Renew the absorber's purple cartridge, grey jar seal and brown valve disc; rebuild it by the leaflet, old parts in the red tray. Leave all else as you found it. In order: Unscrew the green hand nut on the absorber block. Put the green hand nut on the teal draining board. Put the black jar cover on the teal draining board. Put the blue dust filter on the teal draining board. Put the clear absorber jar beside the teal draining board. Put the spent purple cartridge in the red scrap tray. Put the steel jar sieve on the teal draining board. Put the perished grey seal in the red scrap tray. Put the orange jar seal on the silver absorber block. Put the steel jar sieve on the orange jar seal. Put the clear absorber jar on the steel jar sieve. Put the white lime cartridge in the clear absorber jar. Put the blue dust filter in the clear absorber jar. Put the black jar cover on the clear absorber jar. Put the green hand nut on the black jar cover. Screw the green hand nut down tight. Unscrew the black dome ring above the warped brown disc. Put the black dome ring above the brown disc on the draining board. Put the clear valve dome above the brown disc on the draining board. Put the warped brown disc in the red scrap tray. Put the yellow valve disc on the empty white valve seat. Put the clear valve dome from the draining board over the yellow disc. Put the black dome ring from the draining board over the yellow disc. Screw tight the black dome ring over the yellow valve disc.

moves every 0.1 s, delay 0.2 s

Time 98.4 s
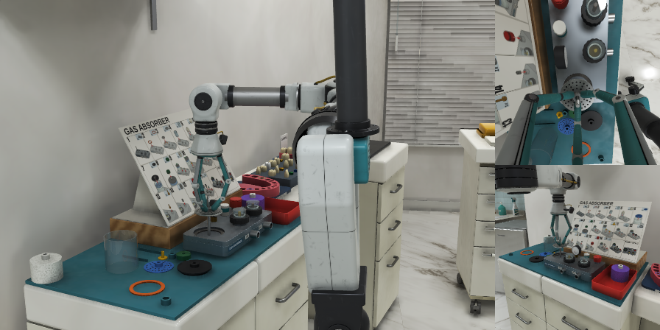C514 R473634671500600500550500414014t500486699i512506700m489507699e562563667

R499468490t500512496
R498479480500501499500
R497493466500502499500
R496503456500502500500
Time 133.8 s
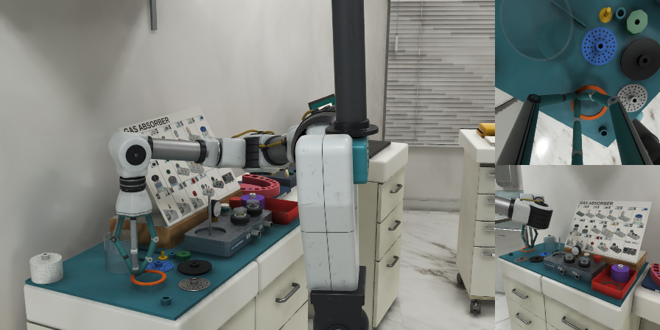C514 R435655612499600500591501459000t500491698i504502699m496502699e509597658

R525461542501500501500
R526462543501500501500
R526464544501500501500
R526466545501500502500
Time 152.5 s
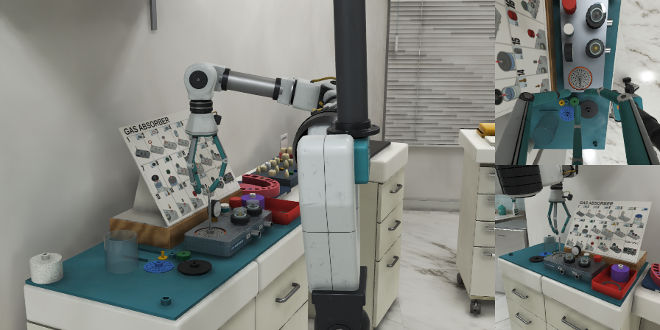C514 R469621667500600500556500417035t500476699i521512699m479512699e556566668

R450509469501494500500t500483500i515509500m485509500
R450512469501494500500t500484500i514508500m485509500
R450514470501494500500
R451514471500494501500i505503500e452514489
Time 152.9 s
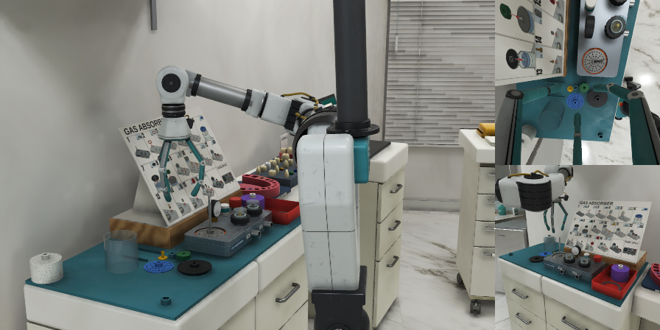C514 R451623657500600499562499422078t500454699i539523699m461523699e535576668

R453516472500494501500e456508488
R457516474500494501500e460506487
R463517477500494501500
R470516481501494501500
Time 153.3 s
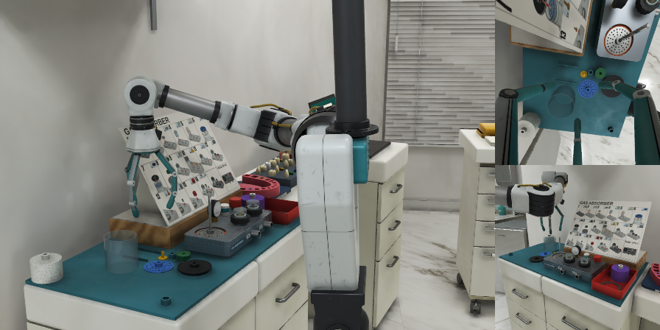C514 R433629647501600500568499426100t500444699i548528699m451528699e516582664

R479515486501494501500
R486513491500495501500
R494508495500496501500
hold
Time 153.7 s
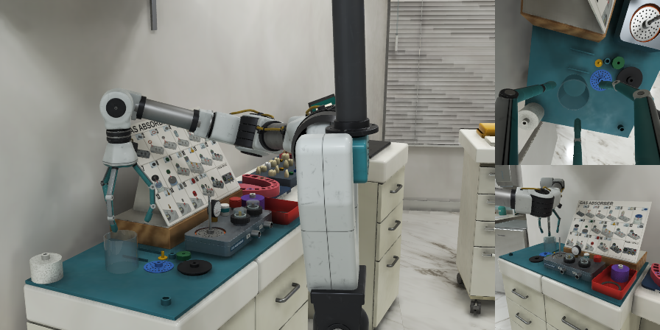C514 R421635640501600500573500432100t500444699i549528699m451528699e505585659

hold
hold
hold
hold
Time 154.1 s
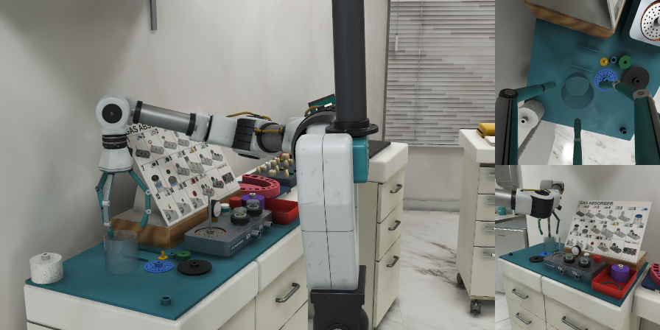C514 R419638639500600500576500435100t500444699i549528699m451528699e504586658

hold
R500506498
R500513498
R500518498
R501518498t500503500i498498500m502498500
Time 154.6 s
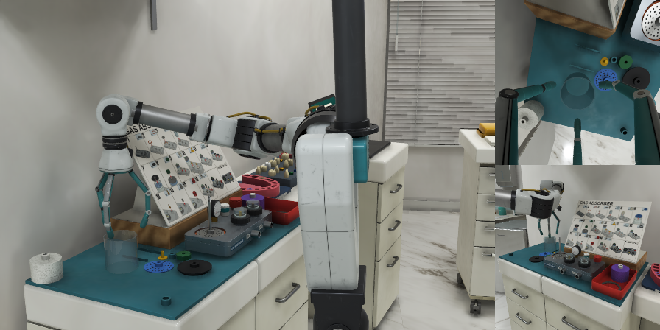C514 R419639639500600500576500434100t500444699i549528699m451528699e504586658

R501515498t500505500i496497500m504497500
R501511499t500505500m504497500
Rt500505500i495498500m505498500
R501502499t500505500i495498500m505498500
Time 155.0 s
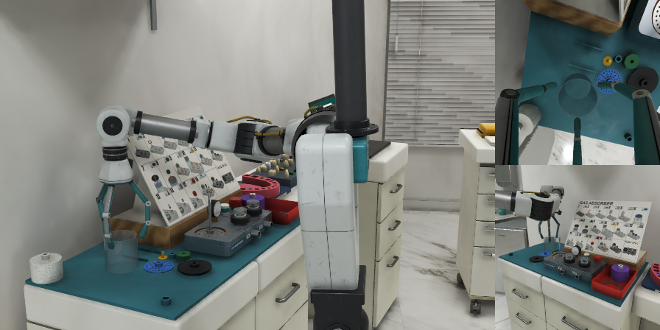C514 R419646639500600500576500434093t500447699i546526699m454526699e505588658

Rt500505500i495498500m505498500
Rt500505500i496497500m504497500
Rt500505500i500499500m504497500
Rt500501500i499499500m500499500
Rt500508499i489494499m510494499
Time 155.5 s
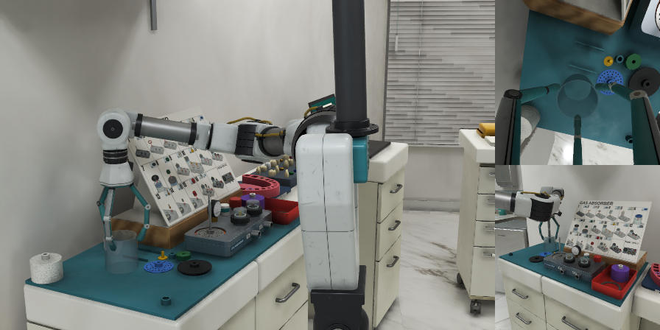C514 R419647639500600500576500434081t500454699i542524700m460523699e505589658

Rt500516498i478488497m520488497
Rt500523496i471483494m528484494
Rt500522496
R501497498
R501493499t500520497m528484494
R502487499
R508478503
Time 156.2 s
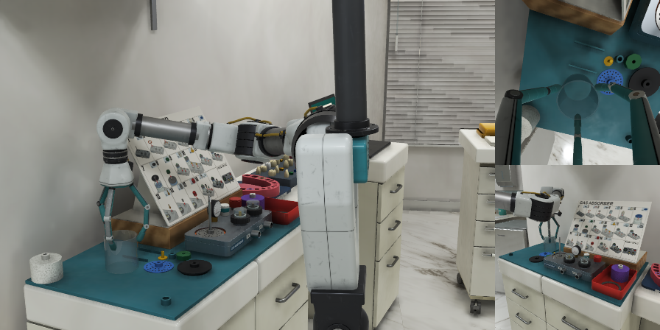C514 R419647639500600500576500434077t500457699i540523700m461523699e505589658

R516470507501500499500
R526462513
R534458517502500499500
R540456520
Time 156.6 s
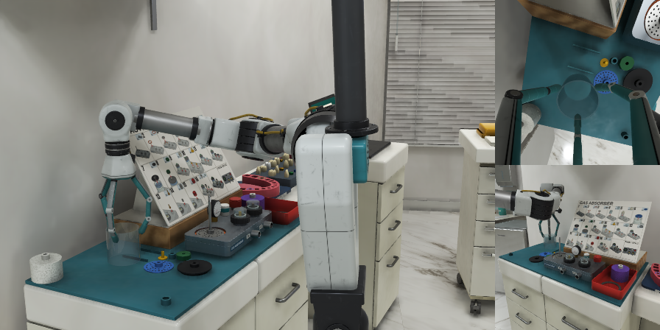C514 R422641640500600500575500434077t500456699i540523700m461523699e507586659

R543457522502500499500e536475514
R545458523e539474513
R546460523501500498500
R548462524
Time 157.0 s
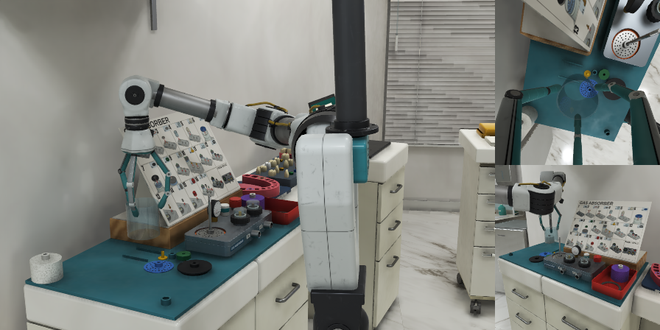C514 R435626648500600503576501434077t500456699i540523700m461523699e517579664

R548465525501500499500
R549469525
R548472525502500499500
R544480522
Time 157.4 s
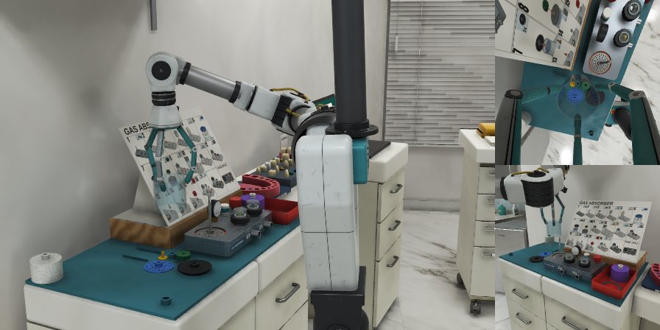C514 R451613657501600504576501434077t500456699i540523700m461523699e532572668

R539487520502500498500
R531495515i471484494m528485494
R523500511
R514508506501500499500
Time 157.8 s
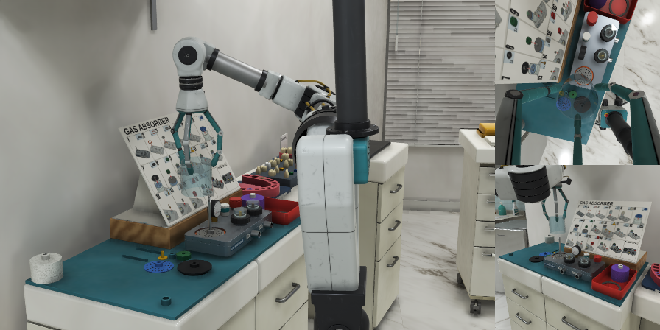C514 R467605667502600506576502435077t500456699i540523700m461523699e547568669

R507515502
R502525499
R500532498
R501537498
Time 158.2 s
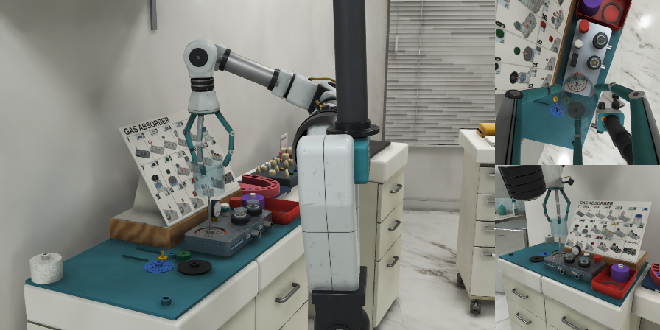C514 R473608670503600507576502435077t500457699i540524700m461523699e554566668

R501538498
R501536498
R501531498
R501524499
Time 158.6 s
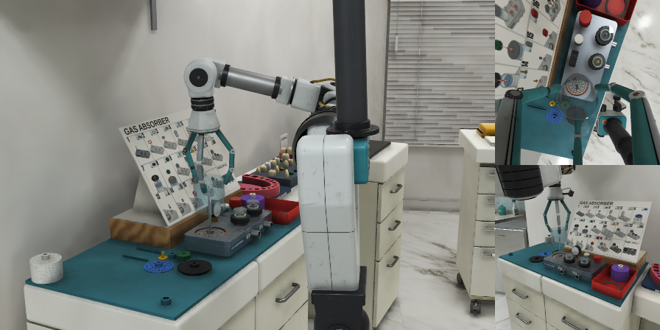C514 R474621670504600507576502435077t500457699i540524700m461523699e558566668

R501518499
R501510499m529485493
hold
R501500498
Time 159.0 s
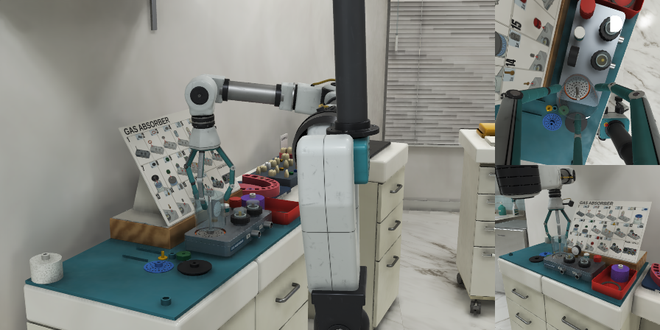C514 R474631670504600507576502435077t500457699i540524700m461523699e560566667

hold
hold
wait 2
R500500498
R499502498
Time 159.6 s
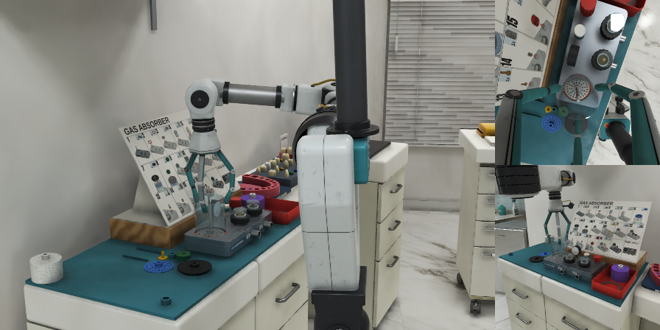C514 R474633670504600507576502435077t500457699i540524700m462523699e560566667

R499504497
R500503498
R499501497
R498499496i471485493m529486493
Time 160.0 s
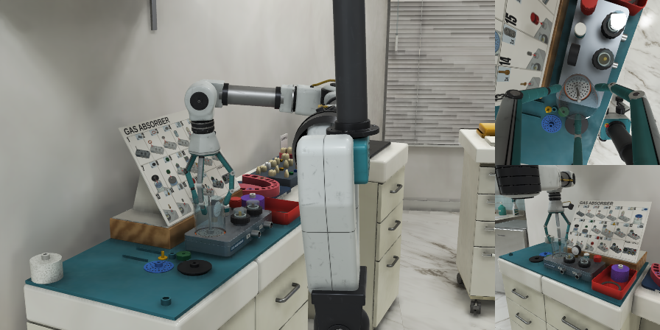C514 R473634670504600507576502435077t500457699i540524700m462523699e560566667

R497499495499500501500
hold
R501499496t500519497i471485494m527485494
R503499495
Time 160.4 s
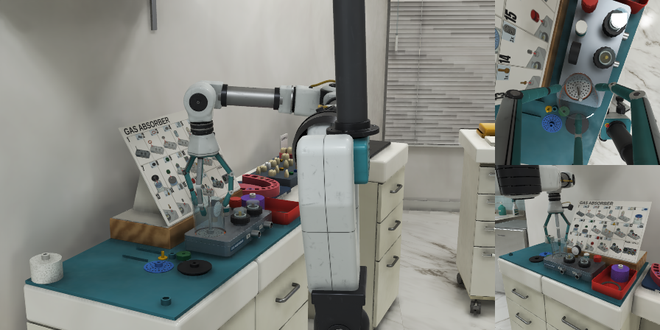C514 R472635669503600507575502434077t500457699i541524699m463524699e559566667

R503499495499500501500
R501499496i469484493
R500500498498500501500
R500501499
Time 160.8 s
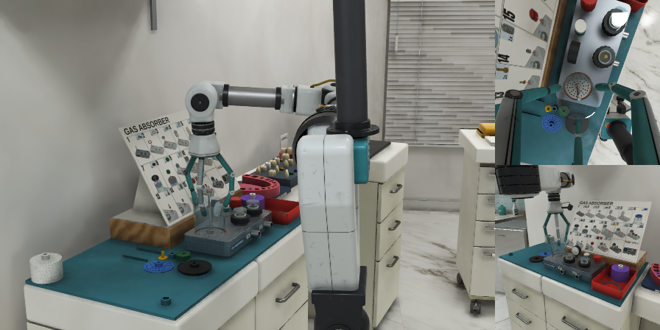C514 R473635669503600507575503434077t500456699i541524699m463524699e560566667

R500501499497500501500i470485494m526484494
R501501499
R501500500
R501500500498500501500
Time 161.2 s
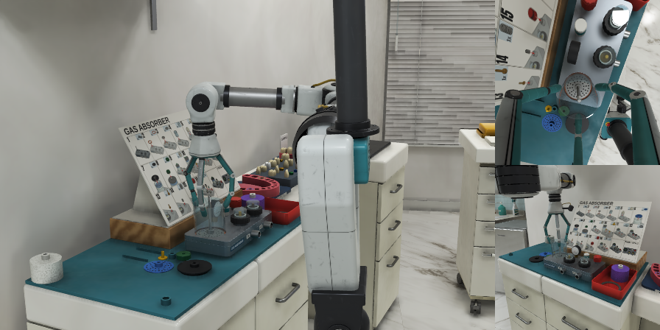C514 R473635669502600505575502434077t500456699i540524699m463524699e560566667

R501499501
R502499501
R502499501498500501500
R502499501498500501500
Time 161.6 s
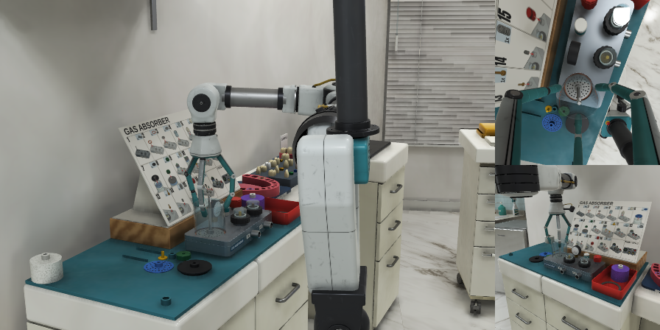C514 R473636670502600503575501434077t500456699i540524699m462524699e561565667

R502499501498500501500
R502500500498500501500
hold
hold
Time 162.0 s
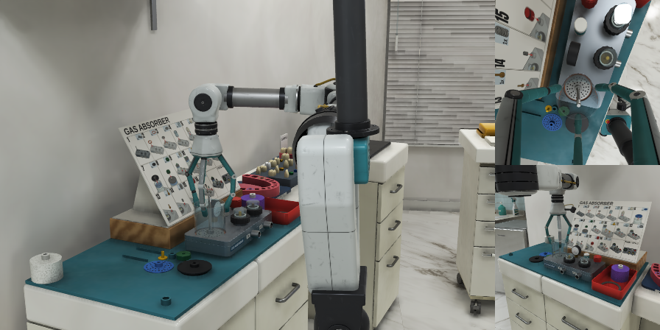C514 R473636670501600501575500434077t500456699i540524699m462523699e562565667

hold
Rt500515498i478488496m520488496
Rt500505499i492496499m507496499
Rt500499500i501500500m499500500
Rt500499500i501501500m499501500
Rt500498500i501501500m499501500
Rt500498500i501501500m499501500
Rt500494500i505503500m495503500
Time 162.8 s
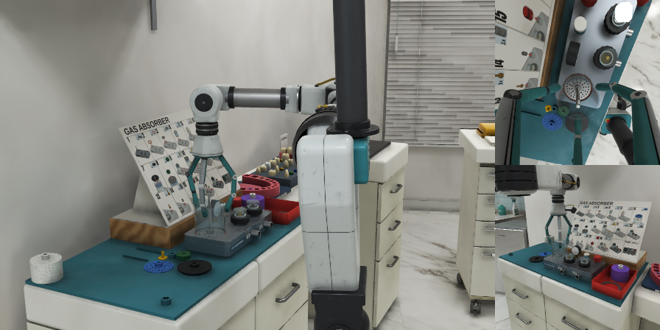C514 R474636670500600500575500434082t500454699i542525699m460524699e563565667

Rt500492500i507503500m492503500
Rt500493501i505502500
Ri502500500
hold
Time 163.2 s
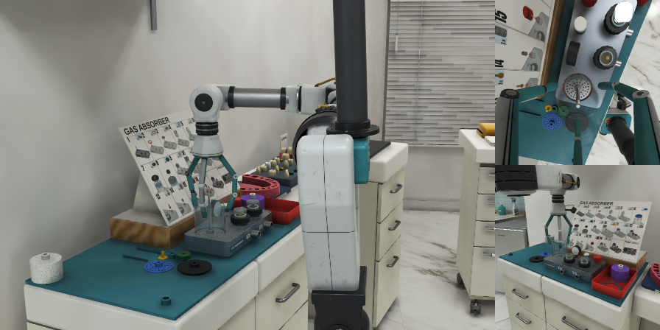C514 R474636670500600500575500434095t500447699i547528699m454527699e563565667

hold
R500487499
R500476499
R500467498
R500465496
R493471488500503500500
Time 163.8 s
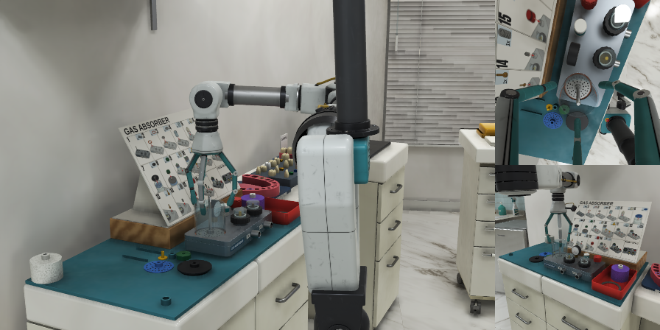C514 R473633671500600500575500434098t500445700i548528699m452528699e563564667

R483479477500505500500t500503500i497498500m503498500
R469489469500507500500t500508500i493496500m507496500
R456496466500507500500t500512500i489494500m511494500
R448502466500507500500t500512500i490494500m510494500e442519503
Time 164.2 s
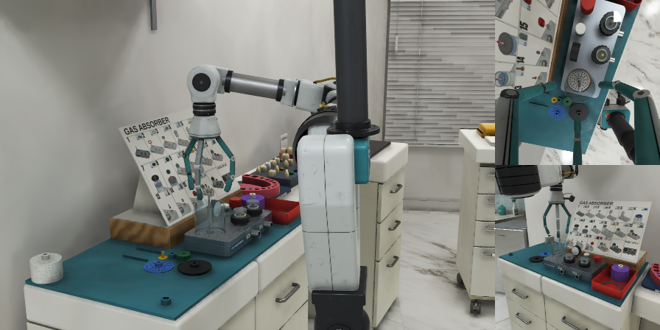C514 R471623667500600500573500432097t500445700i548528699m453527699e559566667

R445506468500507500500t500512500i490494500m510494500e441516500
R444509470500507500500t500512500i490494500m510494500
R443510472501507500500t500512500i490494500m510494500
R442511473501507500500t500512500i490494500m510494500
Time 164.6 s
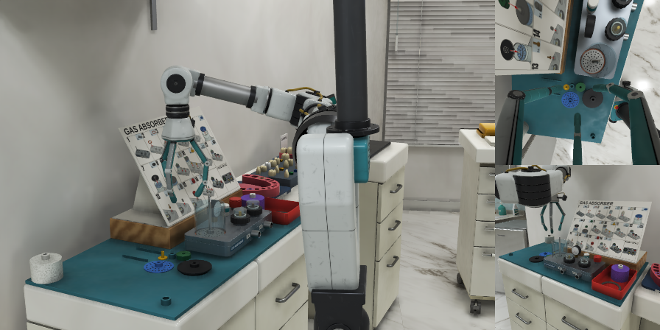C514 R454623655500600500567500426068t500460700i535520699m465520699e539572668

R443512474501507500500t500506500i491495500m509495500
R443512475500507501500t500505500i496498500m504498500
R443512476500507501500t500502500
R442513476500508501500t500508498i493496498m507496498
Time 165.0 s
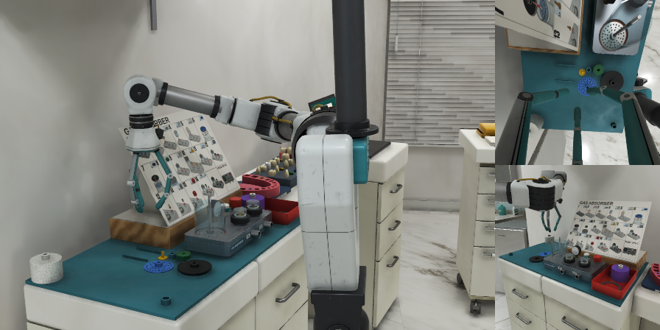C514 R433628645501600500560499420038t500475700i523513699m478513699e516577664

R442514477501508501500t500501500i498499500m502499500
R442513477501507501500t500504499i495497499m505497499
R442513478501507501500t500497501i502501501m497501501
R443512478501507501500m498501501
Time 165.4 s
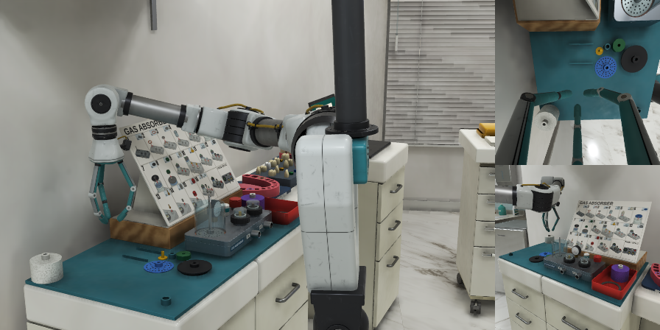C514 R412633637501600499552499415026t500481699i517510698m483510698e496580655

R446512480501507501500
R452510482501507502500
R459507485501507502500
R469505488501507502500
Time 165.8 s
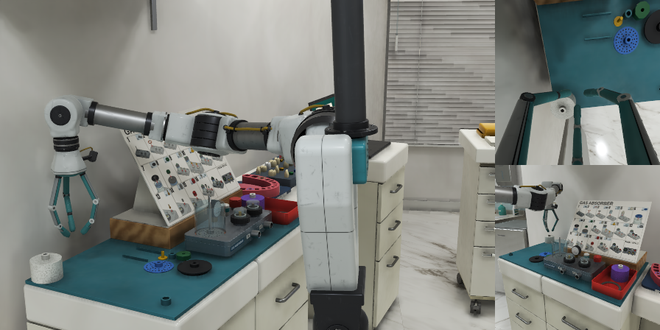C514 R391638629502600499545499411031t500478700i519511699m481511700e477580641

R477502491501507501500
R487500494
R495499497
hold
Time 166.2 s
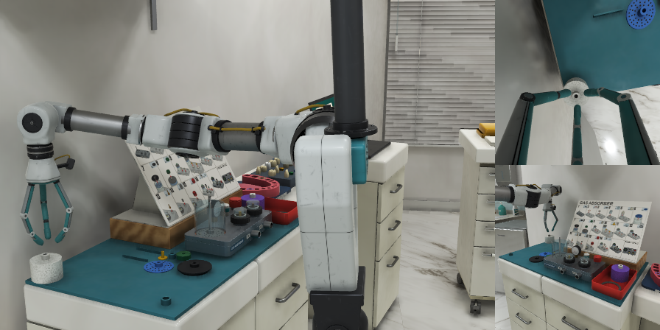C514 R378641624501600500537499407031t500478700i519511699m481511700e467578629

hold
hold
hold
hold
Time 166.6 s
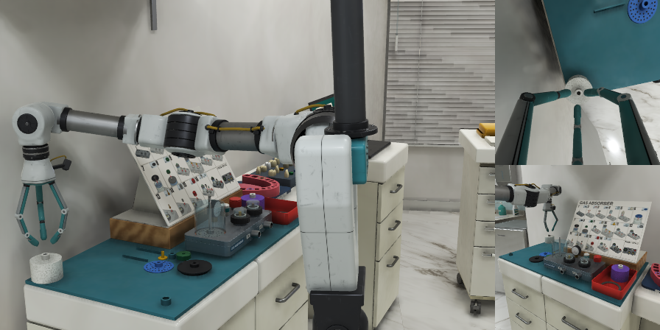C514 R376641624500600500535500406031t500478700i519511699m481511700e465577627

R502505497
R502512495
R502518495
R501518497t500503500i498499500m503499500
R501515498t500505500i496498500m505497500
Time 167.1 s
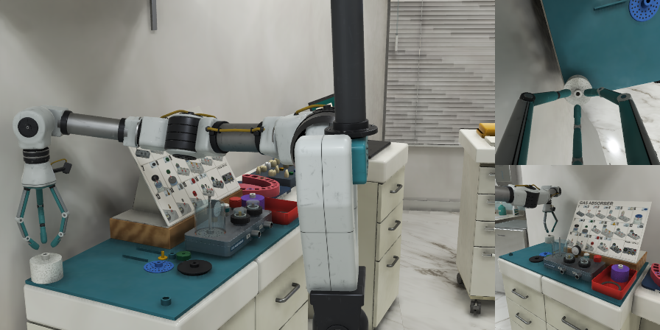C514 R376644623500600500535500406031t500478700i519511699m481511700e466579628

R501511499t500505500
R501506499t500505500i496498500m505497500
R501502499t500505500i496498500m505497500
Rt500505500i496498500m505497500
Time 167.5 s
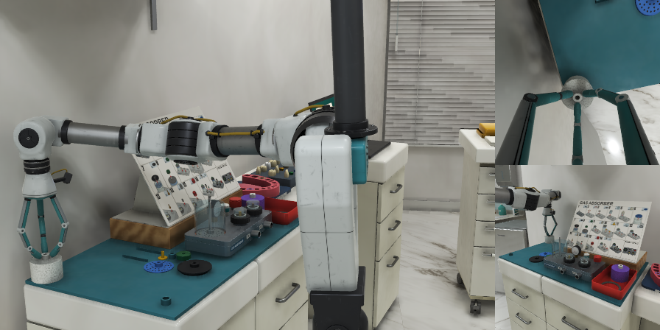C514 R376649623500600500535500406021t500483700i515509699m485508700e466582627

Rt500500499i496498500m501500500
Rt500508497i492495497m510495496
Rt500516494i483490492m519489491
Ri482490492m520488491
Ri483491493m519489492
Rt500514495
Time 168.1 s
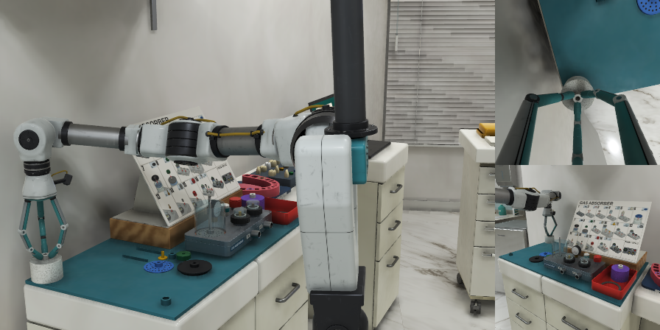C514 R376650623500600500535500406014t500487699i512507699m489507699e466582627

hold
R501497498
R501493498
R502487499
R509479502500498500500
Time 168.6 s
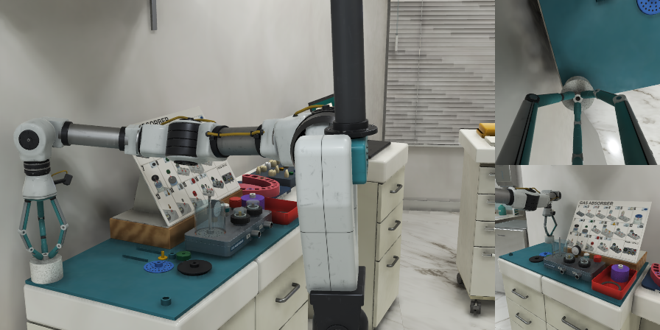C514 R376650623500600500535500406014t500487699i512507699m489507699e466582627

R518473506500496500500
R530470512500494500500t500514495i482491492m520487491
R540468517500494500500t500516494i479489491m522485489
R548469521500494500500t500518494i477488490m525484488
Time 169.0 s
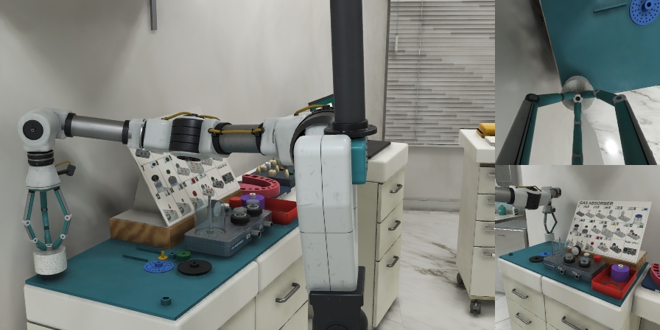C514 R380643625500600500538500407014t500487699i512507699m489507700e468580630

R551470522499494500500t500519493i476488489m526483487
R553472523499493499500
R553473522499493499500
R553474522500493499500
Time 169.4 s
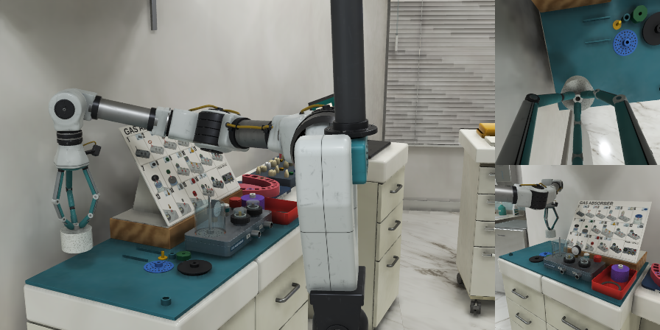C514 R396633633499600500545501411013t500488698i511507699m488507699e481579645

R553474523500493499500
R554475523500494499500e548485525
R554476523500494499500
R555477523500494499500
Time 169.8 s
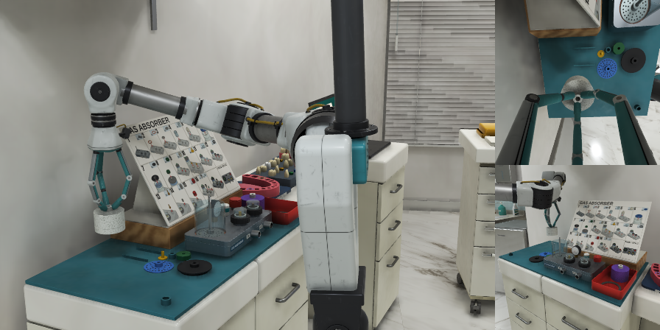C514 R415624642499600500553501415013t500488698i511507699m488506699e498577656

R555478523499493499500
R555479524499493499500
R555479524500493499500
R555481524500493499500
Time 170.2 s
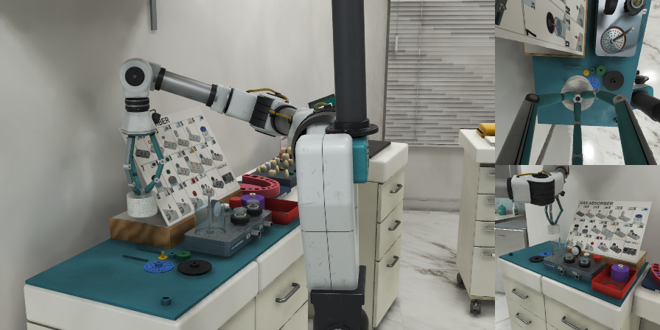C514 R434616651499600500559500419013t500488698i511507699m488506699e516572664

R555482524500494500500
R554484523500494500500
R553487522500493499500
R547491520500493499500
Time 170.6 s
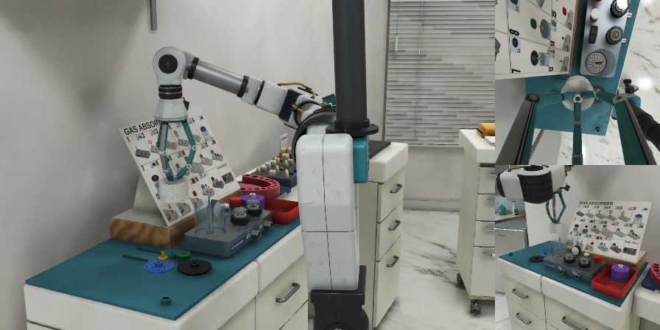C514 R454610661499600500566501425013t500488698i511507699m488506699e535569668

R540496517500493499500i475489489
R530502512500494500500
R520507507500494500500
R510506503
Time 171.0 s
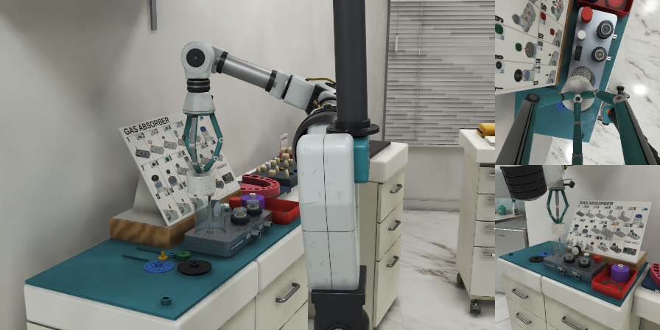C514 R470608669500600500572500431013t500488698i511507699m488506699e553566668

R504502500500498499500
R501499499
hold
hold
